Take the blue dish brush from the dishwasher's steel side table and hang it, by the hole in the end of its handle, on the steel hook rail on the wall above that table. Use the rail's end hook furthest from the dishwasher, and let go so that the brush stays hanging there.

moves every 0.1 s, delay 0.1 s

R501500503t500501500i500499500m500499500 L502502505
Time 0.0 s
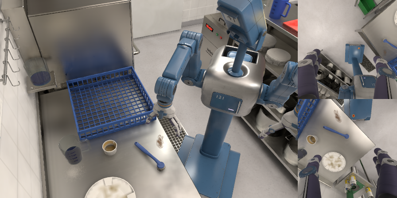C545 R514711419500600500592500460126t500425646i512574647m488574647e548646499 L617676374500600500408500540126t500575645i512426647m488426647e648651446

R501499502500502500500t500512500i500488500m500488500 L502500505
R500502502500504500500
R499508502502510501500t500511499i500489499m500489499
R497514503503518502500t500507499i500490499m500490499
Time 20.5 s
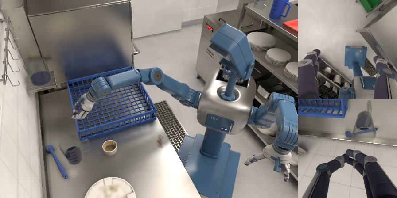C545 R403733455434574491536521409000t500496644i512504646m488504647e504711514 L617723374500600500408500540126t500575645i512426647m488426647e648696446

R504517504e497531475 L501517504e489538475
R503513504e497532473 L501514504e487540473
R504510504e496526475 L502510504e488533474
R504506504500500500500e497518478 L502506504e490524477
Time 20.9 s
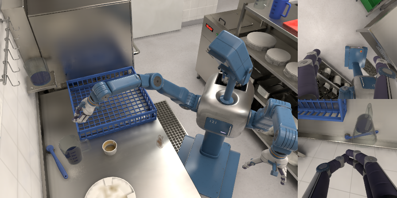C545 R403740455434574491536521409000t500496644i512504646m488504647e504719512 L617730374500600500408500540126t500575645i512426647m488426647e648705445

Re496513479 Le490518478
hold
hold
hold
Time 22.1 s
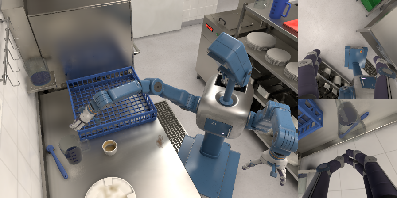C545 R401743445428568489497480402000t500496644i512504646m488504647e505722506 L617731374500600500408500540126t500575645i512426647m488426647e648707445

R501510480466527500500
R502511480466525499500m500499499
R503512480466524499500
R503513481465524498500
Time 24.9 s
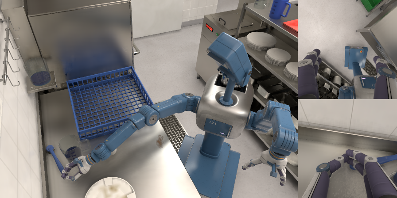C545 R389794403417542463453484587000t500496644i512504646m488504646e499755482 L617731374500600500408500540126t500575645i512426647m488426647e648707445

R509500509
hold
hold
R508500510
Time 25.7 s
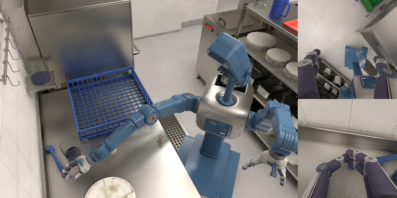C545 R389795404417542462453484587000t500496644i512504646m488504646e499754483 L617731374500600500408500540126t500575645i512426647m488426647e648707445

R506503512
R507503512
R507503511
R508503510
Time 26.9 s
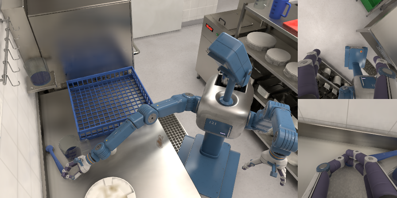C545 R388798406417542463453484587000t500496645i512504646m488504646e498755484 L617731374500600500408500540126t500575645i512426647m488426647e648707445

R508501508m500498499
Rt500501500i500499500
Rm500499500
hold
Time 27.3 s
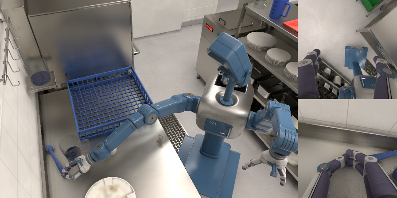C545 R388798406417542463453484587000t500496645i512505647m488504646e498755484 L617731374500600500408500540126t500575645i512426647m488426647e648707445

Rt500500499
hold
hold
Rt500501499
Rt500503499i500498499m500498499
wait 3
Ri500499499
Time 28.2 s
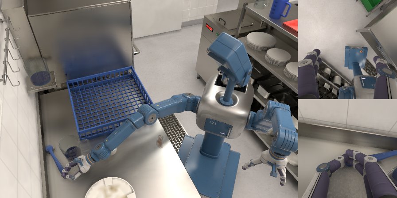C545 R388798406417542463453484587000t500496645i512504646m488504646e498755483 L617731374500600500408500540126t500575645i512426647m488426647e648707445

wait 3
Rt500501499
hold
hold
R509501507
R510501505500499500500i500498500
R512501502499498500500t500502500
R515501499499498500500t500503499m500497499
R516501496499497500500t500503500
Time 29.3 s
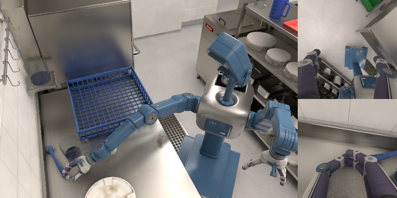C545 R389798405418542461451484586000t500496644i512504646m488504646e498755483 L617731374500600500408500540126t500575645i512426647m488426647e648707445

R517501494499497500500i500498499
R517501495498497499500
R518501495498497499500
R518501495498498499500
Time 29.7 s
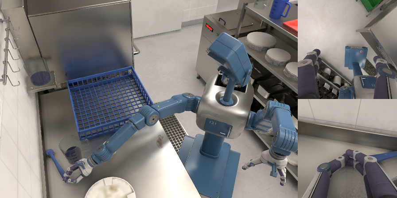C545 R392798400420542457447486584000t500497645i512504647m488505647e499755482 L617731374500600500408500540126t500575645i512426647m488426647e648707445

R519501494498498499500
R519501495497498498500
R519501496497499498500t500502499
R520501496497500498500i500498499
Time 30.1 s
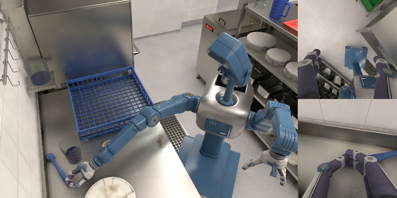C545 R396798394422542453445490583000t500497645i512504647m488505647e500755480 L617731374500600500408500540126t500575645i512426647m488426647e648707445

R520501497497500497500
R520501498497500496500
R520500499497500496500
R520500501497500497500
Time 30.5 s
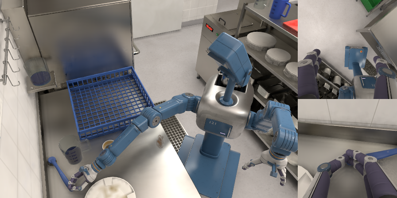C545 R401798389425544451444496583000t500497645i512505647m488505647e502755478 L617731374500600500408500540126t500575645i512426647m488426647e648707445

R519500503498501497500
R515500505499501498500
R512501507499500499500
hold
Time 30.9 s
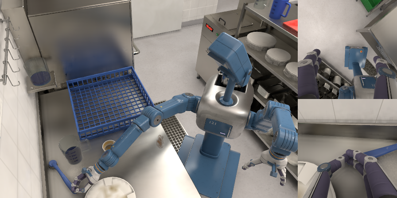C545 R406798387426546450444501583000t500497645i512505647m488505647e504752477 L617731374500600500408500540126t500575645i512426647m488426647e648707445

hold
hold
R508501508
hold
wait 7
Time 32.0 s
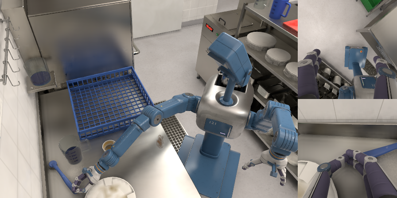C545 R406798387427546450444502583000t500496645i512504647m488504646e504751477 L617731374500600500408500540126t500575645i512426647m488426647e648707445

Rt500501499
Rm500498499
hold
hold
Rt500502499
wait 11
Rt500501499
hold
hold
hold
hold
hold
R507499508500500501500
hold
R505498508501499502500t500501499m500499500
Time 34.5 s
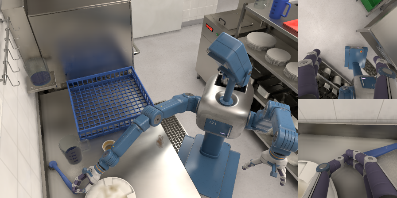C545 R406798386427546450444501583000t500495645i512504646m488503646e504751477 L617731374500600500408500540126t500575645i512426647m488426647e648707445

R504497507501499503500
R504497507501499504500
R504498506501499503500
R504499507501499503500
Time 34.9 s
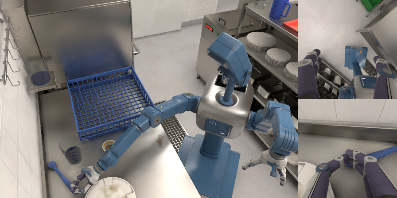C545 R404797386426544449442497582000t500495644i512504646m488504646e504753477 L617731374500600500408500540126t500575645i512426647m488426647e648707445

R504501507501498503500
R504502507500498503500
R506503508500499503500
R507502509501500502500
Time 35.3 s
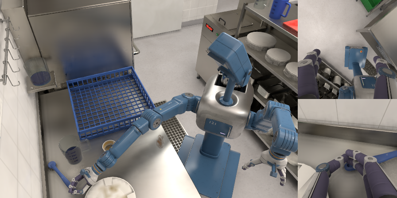C545 R402797385426542447440494580000t500495644i512504646m488503646e503757476 L617731374500600500408500540126t500575645i512426647m488426647e648707445

R509501509501500501500
R510501509
hold
hold
R510500510500500500500
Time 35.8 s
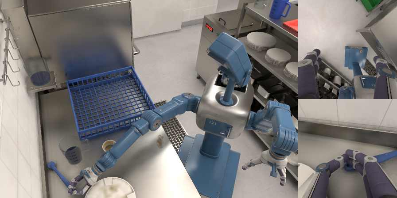C545 R402798385426542448440493580000t500495644i512504646m488503646e503758476 L617731374500600500408500540126t500575645i512426647m488426647e648707445

R511500511500500499500
R512500512500500498500
R512500512501499497500
R513500513502499497500t500502499
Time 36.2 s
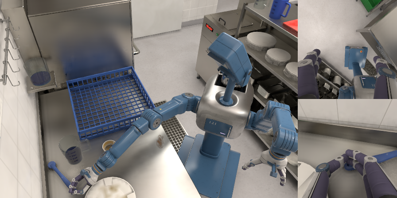C545 R403798385427543447439494579000t500495644i512504646m488503646e503756476 L617731374500600500408500540126t500575645i512426647m488426647e648707445

R514500514502499496500
R514499514502499495500
R514499515502499495500
R514499515502498495500m500498499
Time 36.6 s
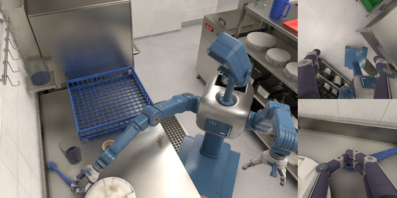C545 R405798388431549447437495578000t500495644i512504646m488503646e503751479 L617731374500600500408500540126t500575645i512426647m488426647e648707445

R513499515503497495500
R513499516502497495500
R512499516502497496500
R512499516502496497500
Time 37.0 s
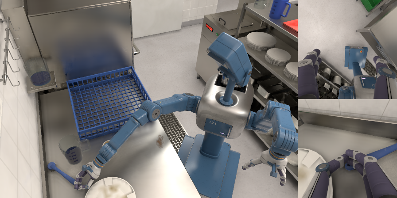C545 R409798391437556446433498574000t500495644i512504646m488503646e502745484 L617731374500600500408500540126t500575645i512426647m488426647e648707445

R511499516501495498500
R511499516501495498500t500502500
R510499515501495498500
R510499514501495498500
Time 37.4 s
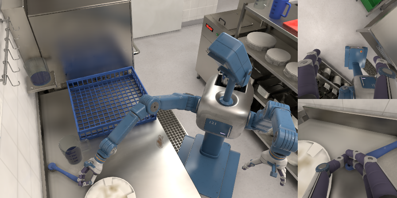C545 R413798396444559442428499569000t500495644i512504646m488503646e500739490 L617731374500600500408500540126t500575645i512426647m488426647e648707445

R511499514501495498500
R511499514501495499500
R510499514501495499500m500499499
R510499514502495498500
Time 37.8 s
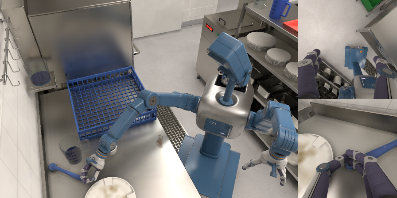C545 R416798400451561438422500562000t500495645i512504646m488503646e499736497 L617731374500600500408500540126t500575645i512426647m488426647e648707445

R511499513502495498500
R512499513502495498500
R512499513502495498500
R512499512502495499500
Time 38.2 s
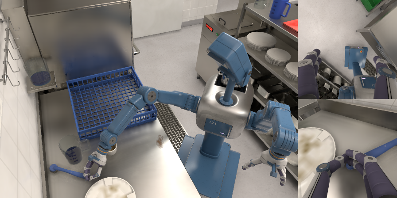C545 R420798404458564436417501556000t500495645i512504646m488504646e497734503 L617731374500600500408500540126t500575645i512426647m488426647e648707445

R511499510502496499500
R510499509502497499500
R508499508502498499500
R506499507
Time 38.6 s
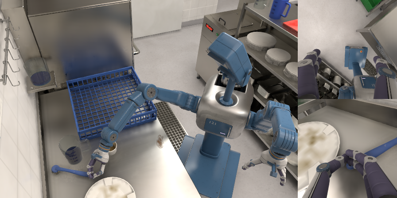C545 R424798406463566434413501549000t500496645i512504646m488504646e497732507 L617731374500600500408500540126t500575645i512426647m488426647e648707445

hold
hold
hold
Rt500502499
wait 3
R502498505
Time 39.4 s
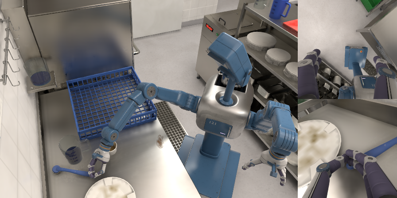C545 R425798407464567435413501549000t500496645i512504646m488504646e497732508 L617731374500600500408500540126t500575645i512426647m488426647e648707445

R503497506m500497499
R503496507500500500500
R504496508
R504498509
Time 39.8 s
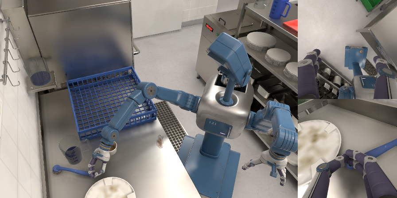C545 R426797408465567435412501548000t500496645i512504646m488504646e497731509 L617731374500600500408500540126t500575645i512426647m488426647e648707445

R504500509501500500500
R503501507
R503501506
hold
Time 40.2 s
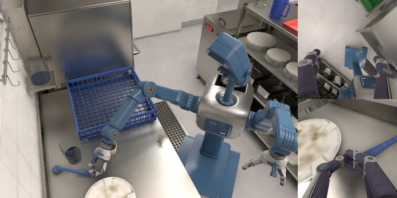C545 R426798409465567435412500548000t500496645i512504646m488503646e496731511 L617731374500600500408500540126t500575645i512426647m488426647e648707445

hold
R503500505m500498499
R504500506
R507500507501499499500
R509500507502498499500m500499500
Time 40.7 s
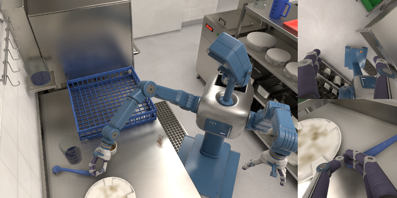C545 R427798409465567435412501548000t500496645i512504646m488503646e496731511 L617731374500600500408500540126t500575645i512426647m488426647e648707445

R512500509502498499500
R515499510502497499500
R519499511503496498500
R521499513504495498500
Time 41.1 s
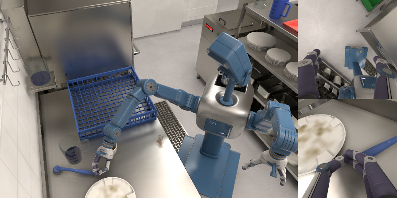C545 R432798411469570435410501543000t500496645i512504646m488504646e496730514 L617731374500600500408500540126t500575645i512426647m488426647e648707445

R522498514504495498500
R522498514504495498500
R522499514504495499500
R523500514505496498500m500498499
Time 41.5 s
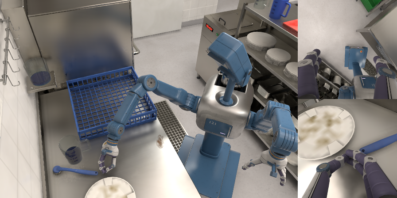C545 R440798415476574437407501536000t500496645i512504646m488504646e497728520 L617731374500600500408500540126t500575645i512426647m488426647e648707445

R523499515505496498500
R524499514504496498500
R525499514504496498500
R525499513505496498500
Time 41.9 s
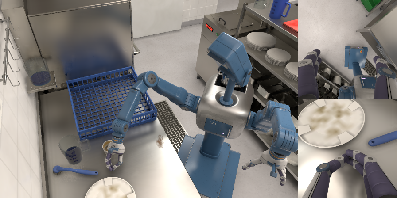C545 R450798419482578440405501530000t500496645i512504646m488504646e498726525 L617731374500600500408500540126t500575645i512426647m488426647e648707445

R525500513505497499500
R525500511505498499500
R526500510505499498500
R527500509504499498500
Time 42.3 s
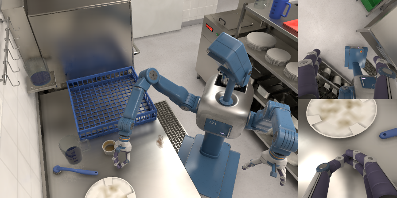C545 R460798422485583445403500526000t500496645i512504646m488504646e500723529 L617731374500600500408500540126t500575645i512426647m488426647e648707445

R526499508504500499500
R526500507504501499500
R527500506504501498500
R527500505504501498500
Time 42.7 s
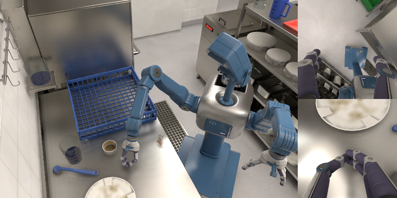C545 R471798424486586450404500527000t500496645i512504646m488504646e504719529 L617731374500600500408500540126t500575645i512426647m488426647e648707445

R527500504504501499500
R526500502503502499500
R526499501503502498500
R526499501503502498500
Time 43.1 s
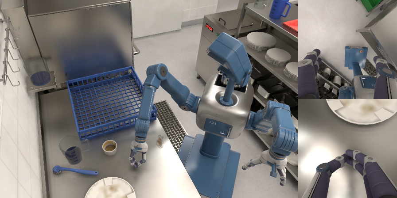C545 R483798423486589455404500529000t500496645i512504646m488504646e512712525 L617731374500600500408500540126t500575645i512426647m488426647e648707445

R526500501503502499500
R526500501502502499500
R526499500502502499500
R525499499502502499500
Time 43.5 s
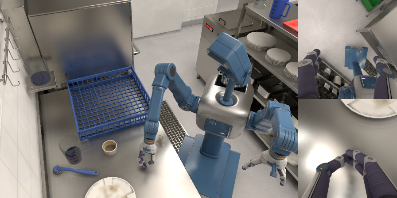C545 R494798423486590460405500532000t500496645i512504646m488504646e523705519 L617731374500600500408500540126t500575645i512426647m488426647e648707445

R524499499502502498500
R523499499502502498500
R518499500
R514499500501501499500
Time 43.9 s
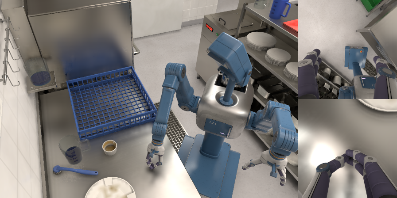C545 R505799421486592463406500535000t500496645i512504646m488504646e536701512 L617731374500600500408500540126t500575645i512426647m488426647e648707445

R509499501
R505499501
hold
hold
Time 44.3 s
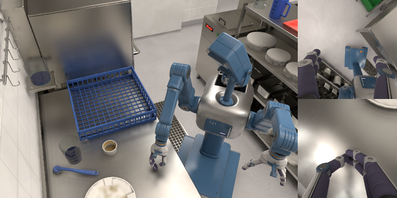C545 R508798421487592464407500536000t500496645i512504646m488504646e542700510 L617731374500600500408500540126t500575645i512426647m488426647e648707445

hold
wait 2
R499498502
hold
hold
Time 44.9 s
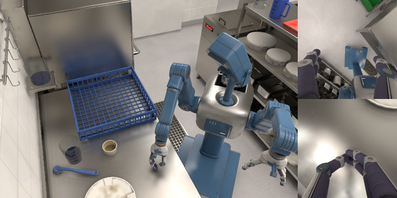C545 R508798421487592464407500536000t500496645i512504646m488504646e541700510 L617731374500600500408500540126t500575645i512426647m488426647e648707445

R500499502
hold
hold
hold
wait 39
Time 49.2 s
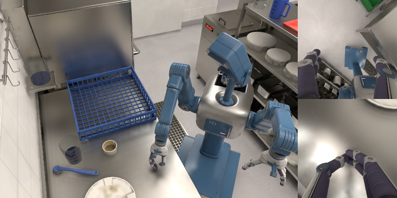C545 R508798421487592464407501536000t500496645i512504646m488504646e541700510 L617731374500600500408500540126t500575645i512426647m488426647e648707445

hold
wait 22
R496496502
R490493501500501501500
R479490500499502501500
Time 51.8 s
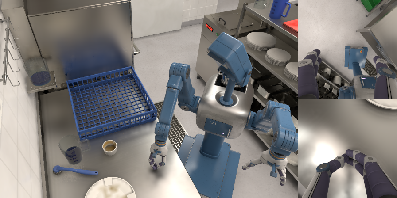C545 R507798421487592464407500536000t500496645i512504646m488504646e541700511 L617731374500600500408500540126t500575645i512426647m488426647e648707445

R469487500498502501500
R459486498498502501500
R454487498498502501500
R453490498498502502500
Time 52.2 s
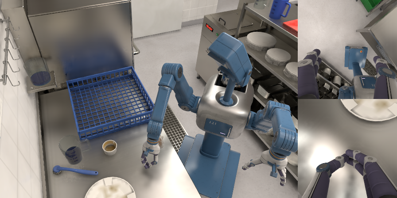C545 R494793419485591462407501538000t500496645i512504646m488504646e529703514 L617731374500600500408500540126t500575645i512426647m488426647e648707445

R452491498498502502500
R451493498498502502500
R452495498498502502500
R452497498498502502500
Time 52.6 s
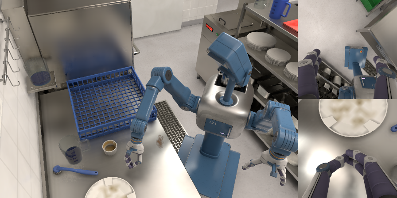C545 R473789417483590460408501540000t500496645i512504646m488504646e516710515 L617731374500600500408500540126t500575645i512426647m488426647e648707445

R452498498498502502500
R452499498498502502500
R452501498498503502500
R455503499497503502500
